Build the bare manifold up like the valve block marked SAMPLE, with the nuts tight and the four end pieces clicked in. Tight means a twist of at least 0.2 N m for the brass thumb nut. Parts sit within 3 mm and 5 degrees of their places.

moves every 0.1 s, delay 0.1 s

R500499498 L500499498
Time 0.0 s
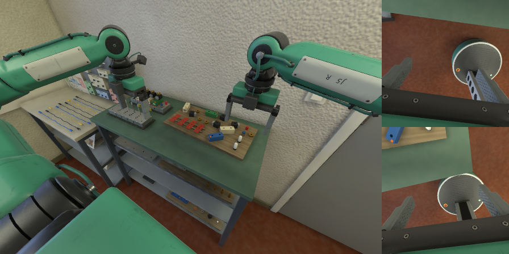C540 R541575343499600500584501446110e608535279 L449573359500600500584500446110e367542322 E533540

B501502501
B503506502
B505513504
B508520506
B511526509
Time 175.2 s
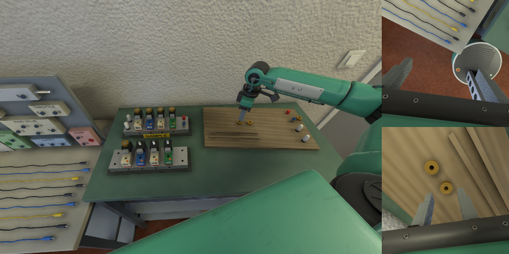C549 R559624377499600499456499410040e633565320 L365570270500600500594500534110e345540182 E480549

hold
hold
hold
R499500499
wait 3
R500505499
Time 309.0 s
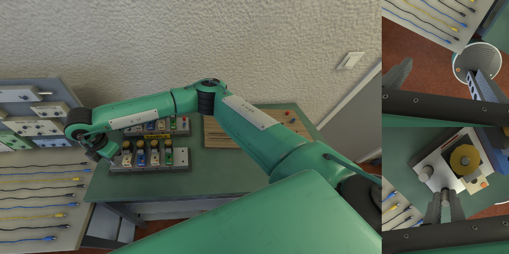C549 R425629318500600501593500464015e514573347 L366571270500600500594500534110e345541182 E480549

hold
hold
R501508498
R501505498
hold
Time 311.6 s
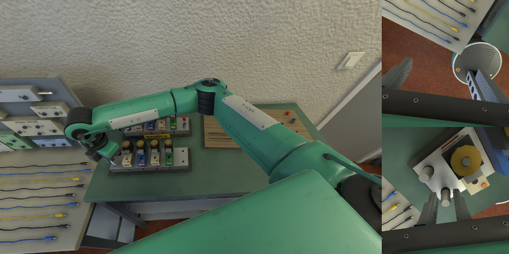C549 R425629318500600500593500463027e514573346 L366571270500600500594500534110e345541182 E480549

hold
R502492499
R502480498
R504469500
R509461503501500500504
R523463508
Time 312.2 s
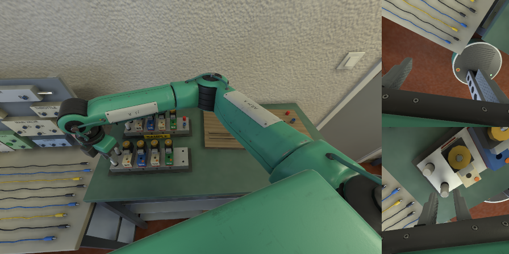C549 R426619319500600500593500464027e515569347 L366571270500600500594500534110e345541182 E480549

R540470514
R553481519
R560490522
R563498523500501499500
R563502523
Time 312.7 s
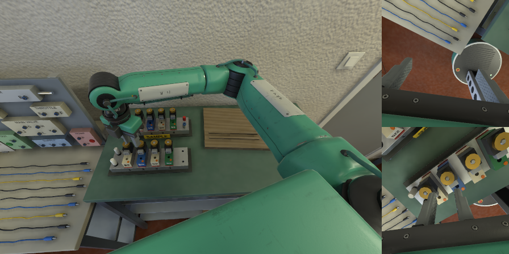C549 R450608328499600501593501463031e535562355 L366571270500600500594500534110e345541182 E480549

R563504522499501499500
R563505522
R563506523500501500500
R563506523500501500500
R563505522500501499500
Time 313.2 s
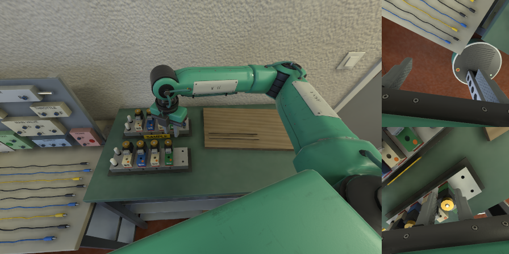C549 R483610340499600501592501462031e571564355 L365571270500600500594500534110e345541182 E480549

R563505522500501499500
R562505522500501499500
R562504522
R562504522500501499500
R562505522
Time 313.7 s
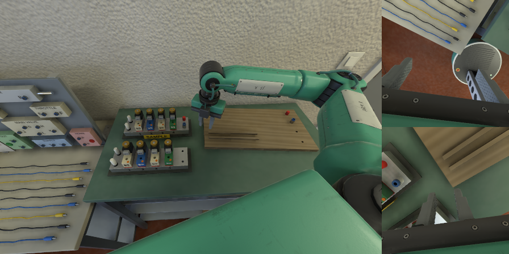C549 R516613353500600500592501460031e606565343 L365571270500600500594500534110e345542182 E480549

R561505522500501500500e546494464
R561504522e540492464
R562504522500501499500
R561504522500501499500
R561504523500502500500
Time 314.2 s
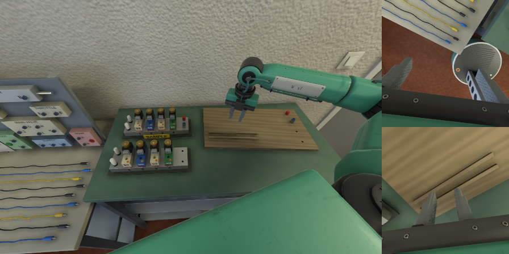C549 R549615365500600500591500459031e630562323 L365571270500600500594500534110e345541182 E480549

R561505522
R561505522
R561504522500501499500
R560504523
R560504523500501500500
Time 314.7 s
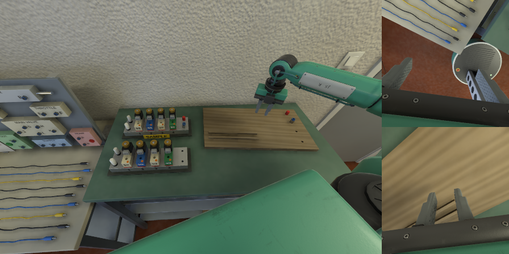C549 R583618378500600500590500457031e642560307 L365571270500600500594500534110e344541182 E480549

R561505522
R560505522
R558506521500501499500
R554508520
R543509517
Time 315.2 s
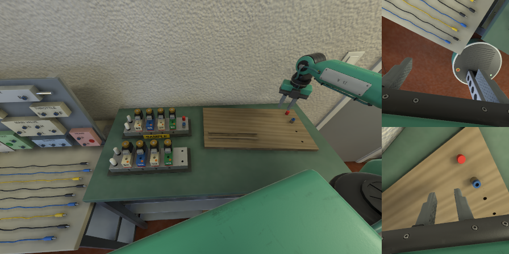C549 R612621389499600499590500456031e645559302 L365571270500600500594500534110e344541182 E480549

R529511512
R515508506
R505503502
hold
hold
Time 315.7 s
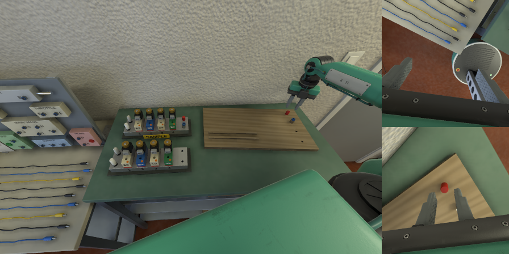C549 R627626395500600500590500455031e644560304 L365571270500600500594500534110e344541182 E480549

hold
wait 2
R498498499
hold
R499499499
hold
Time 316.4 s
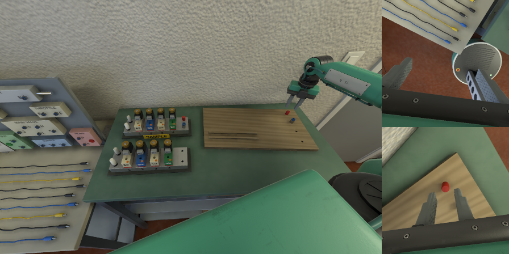C549 R626626395500600500589500455031e644560304 L365571270500600500594500534110e344541182 E480549

hold
R500509498
R500519498
R500522499e499500504
R500519499500500501500
R499510499
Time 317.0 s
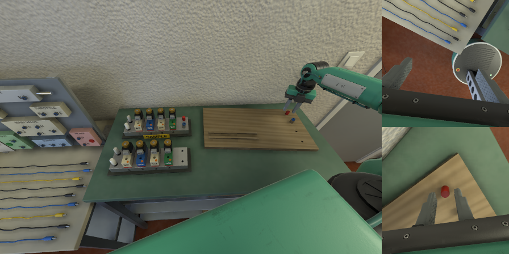C549 R626633395500600500589500455031e643561304 L365571270500600500594500534110e344541182 E480549

hold
hold
R501498499500500500470
hold
hold
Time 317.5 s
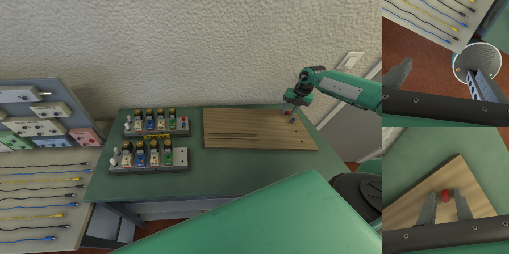C549 R626636395500600500589500455030e643561305 L365571270500600500594500534110e344541182 E480549

hold
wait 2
R499490499
R498482498
R490480495
R479483490
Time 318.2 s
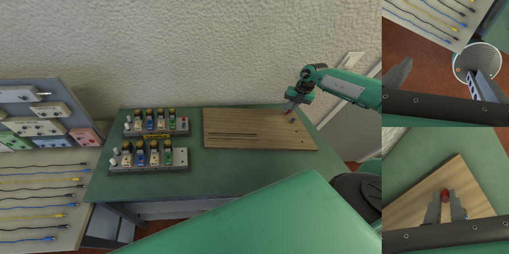C549 R626632394499600500589500455015e643561304 L365571270500600500594500534110e344541182 E480549

R464486483501499499500
R452489477
R444492474500499500500
R440494473
R439497472499499501500
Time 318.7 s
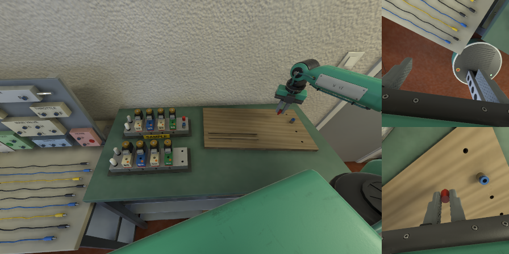C549 R605626386501600501590500456015e645560302 L365571270500600500594500534110e344541182 E480549

R439498472499498501500
R439497472
R439497472500499500500e489503521
R440498472500499500500e485503525
R440497473500498501500e479505530
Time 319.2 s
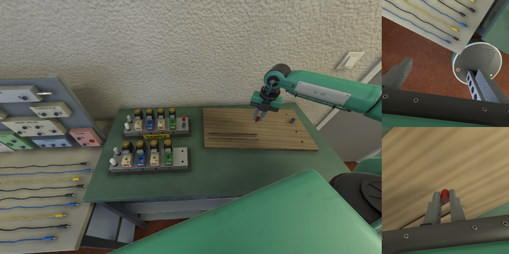C549 R572624371500600500591500458015e641561309 L365571270500600500594500534110e344541182 E480549

R440498472
R440497472500499501500
R440497473500498500500
R440497473
R440498473500499501500e456506539
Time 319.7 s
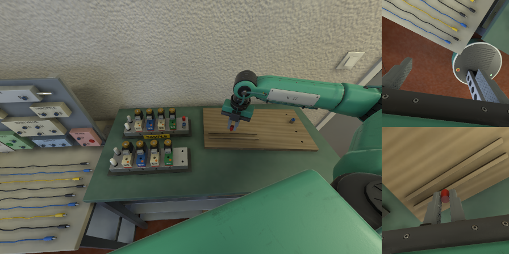C549 R543623358500600500592500460015e627565326 L365571270500600500594500534110e345541182 E480549

R440498473500499501500
R440498473500498501500
R441499473
R445500474
R450502477
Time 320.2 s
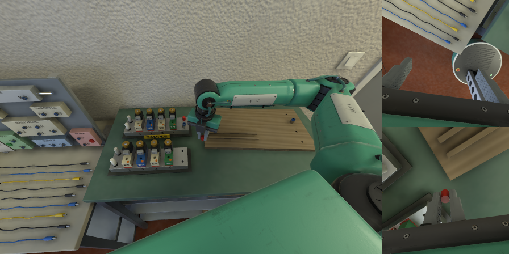C549 R507622342500600500593500463015e600570346 L365571270500600500594500534110e345541182 E480549

R463505482
R476507488
R489505494
hold
hold
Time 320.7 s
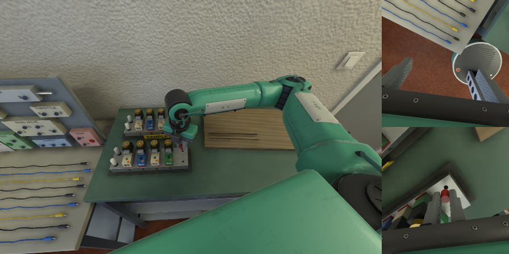C549 R489625334500600500593500463015e580574353 L365571270500600500594500534110e345541182 E480549

hold
hold
hold
R502500500
R503500500
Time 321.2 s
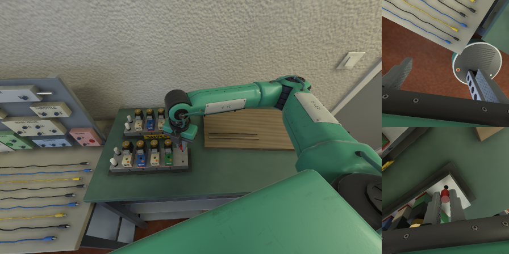C549 R489625334500600500593500463015e580574353 L365571270500600500594500534110e345541182 E480549

hold
R502499500
hold
hold
R501503499
R502506499
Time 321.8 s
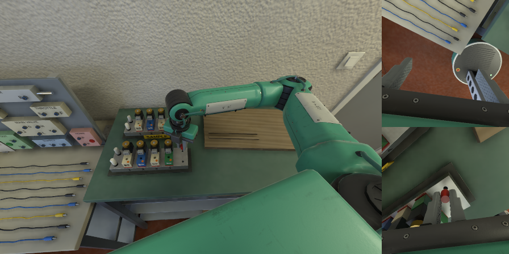C549 R489625334500600500593500463015e580574352 L365571270500600500594500534110e345541182 E480549

R502506499
R501505499
R501504499
R501504499
hold
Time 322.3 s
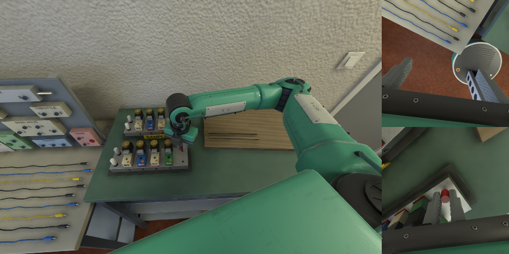C549 R489628334500600500593500463015e580576352 L365571270500600500594500534110e345541182 E480549

hold
hold
R501502500
R501505500
R501507499
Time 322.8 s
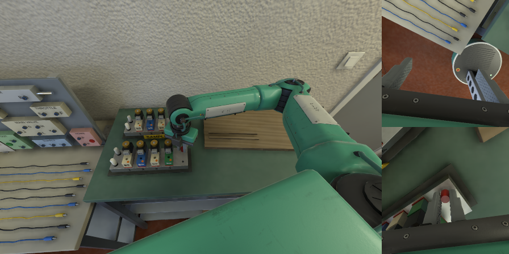C549 R489630334500600500593500463015e581576352 L365571270500600500594500534110e345541182 E480549

R501507499
R501510499499500500500
R501512499e501502500
R501512500e501502500
Re501505499
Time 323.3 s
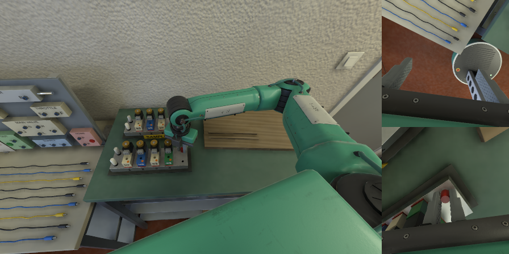C548 R489631334500600500593500463015e580576353 L365571270500600500594500534110e345541183 E480549

R501507499
R501504499
R501503499
hold
hold
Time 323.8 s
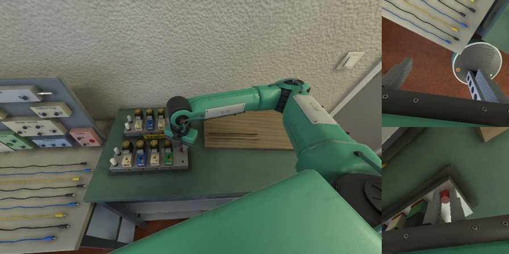C549 R489631334500600499593500463015e580576352 L365572270500600500594500534110e345541182 E480549

hold
R501500500
R501497500
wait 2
R501499499
hold
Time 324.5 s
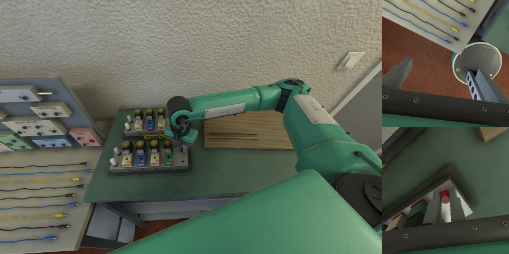C549 R489631334500600499593500463015e581576352 L365571270500600500594500534110e345541182 E480549

hold
hold
R501499499500500500510
hold
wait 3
R502492500
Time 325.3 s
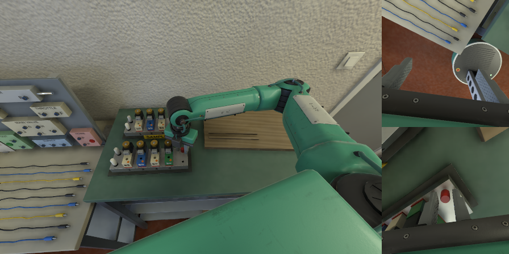C549 R489631334500600499593500463025e580576352 L365572270500600500594500534110e345542182 E480549

R502482500
R508479502
R517483504500500500508
R531487509
R545491514
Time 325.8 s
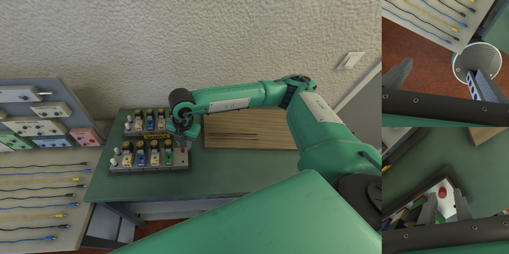C549 R492624335500600499593500463033e584572352 L365572270500600500594500534110e345542182 E480549

R556495517
R561497519500501500500
R562498520500502500500
R561500519
R561500519500501499500
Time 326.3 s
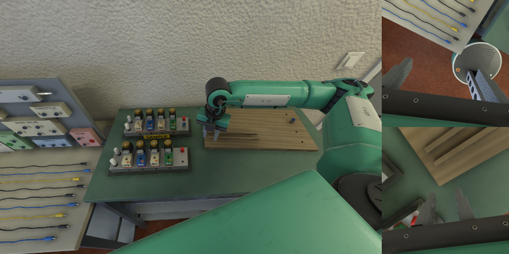C549 R517621343499600499593501462033e614568337 L365571270500600500594500534110e345542182 E480549

R561500520500502499500
R561500520
R561500519500501499500
R561500519500501499500
R561500520500502500500
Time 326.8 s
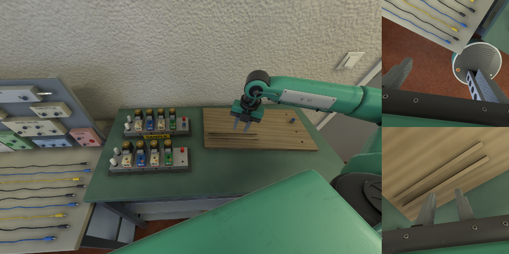C549 R554621356499600499592500460033e637563314 L365571270500600500594500534110e344541182 E480549

R561500520
R561500520500501499500
R561500520500501499500
R561500520501502499500
R561501519
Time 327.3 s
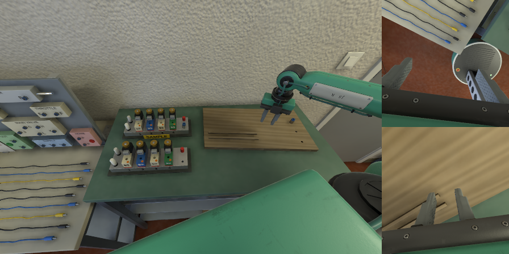C549 R584622366499600499591500458033e647558297 L365571270500600500594500534110e344541182 E480549

R560502519500501500500
R557503518500501500500
R552504517
R540506513
R527508509
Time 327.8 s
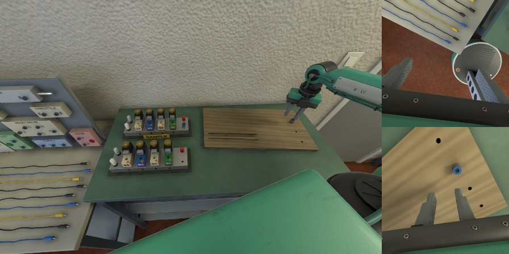C549 R619624377499600499590500456033e650556290 L365571270500600500594500534110e344541182 E480549

R513506504
R504502501
hold
hold
hold
hold
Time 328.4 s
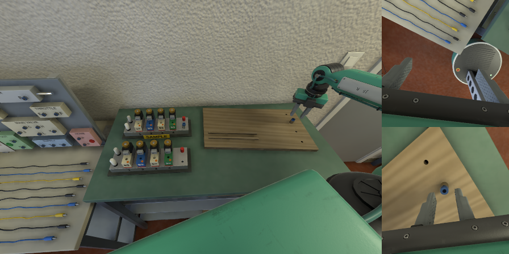C549 R626626380500600500590500456033e649556291 L365571270500600500594500534110e344541182 E480549

R499499499
R498499499
hold
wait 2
R499509498
R499519498
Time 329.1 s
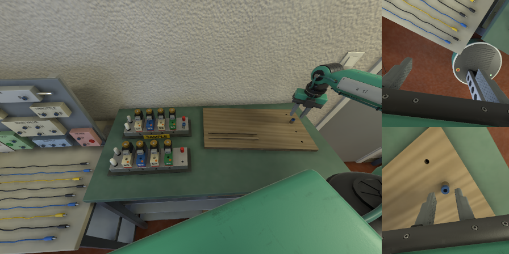C549 R626626380500600500590500456033e649556291 L365571270500600500594500534110e344541182 E480549

R500522498
R500519499
R500511499
hold
hold
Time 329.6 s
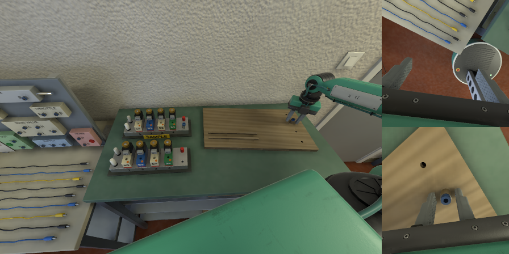C549 R626636380500600500590500456033e649557293 L365571270500600500594500534110e344541182 E480549

R500498499500500500468
hold
hold
hold
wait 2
R500490499
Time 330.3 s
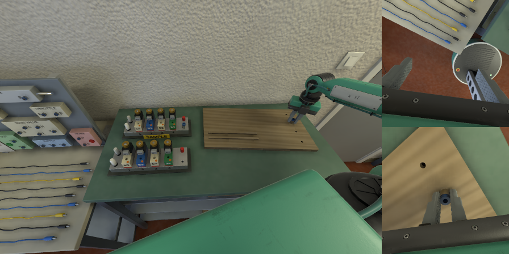C549 R626636380500600500590500456017e649557293 L365571270500600500594500534110e344541182 E480549

R498482498
R491480495
R480483491
R465486484
R452489479
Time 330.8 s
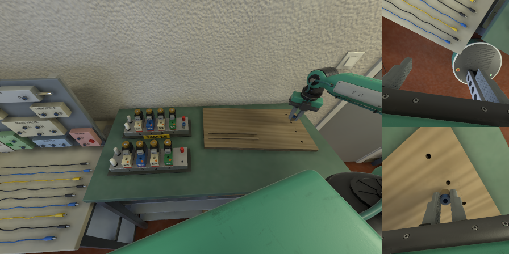C549 R621629378500600500590500456017e649556291 L365571270500600500594500534110e344541182 E480549

R444492475500499500500
R441495474
R440496474500498501500
R440497473
R440497473
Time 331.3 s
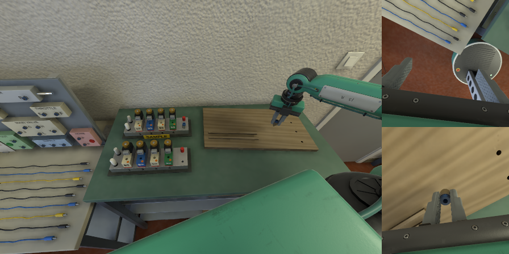C549 R592625366500600500590500457017e649557293 L365571270500600500594500534110e344541182 E480549

R440497474500499500500
R440498474500498500500
R440498474e480513537
R440497474500499501500
R441496474500499501500
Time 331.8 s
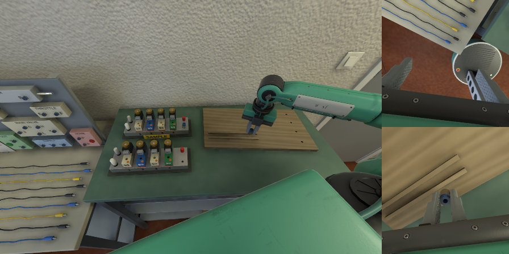C549 R559624352500600500591500459017e641563308 L365571270500600500594500534110e344541182 E480549

R441498473500498501500
R441498474
R440497475e449517547
R440497475500499501500e441514545
R441498474500498501500
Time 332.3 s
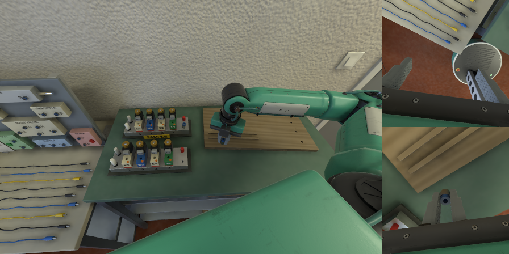C549 R527623338500600500592500461017e619573332 L365571270500600500594500534110e345541182 E480549

R442498474
R445500475
R450502478
R463505484
R477507489
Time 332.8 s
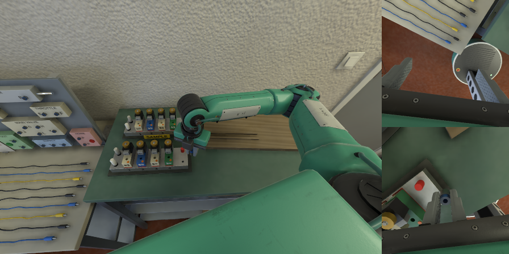C549 R499623326500600500593500463017e585580350 L365572270500600500594500534110e345541182 E480549

R490505494
hold
hold
hold
hold
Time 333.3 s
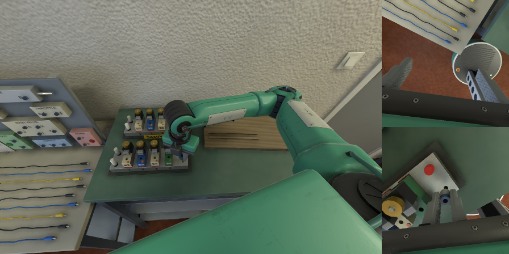C549 R489625322500600500593500463017e577583351 L365571270500600500594500534110e345541182 E480549

hold
R502500500
hold
hold
hold
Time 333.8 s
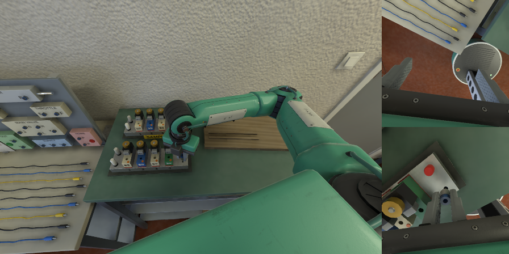C549 R490625322500600500593500463017e577583351 L365572270500600500594500534110e345541182 E480549

R502503499
R502506498500499500500
R502506498
R501505499
R501504500
R501504500
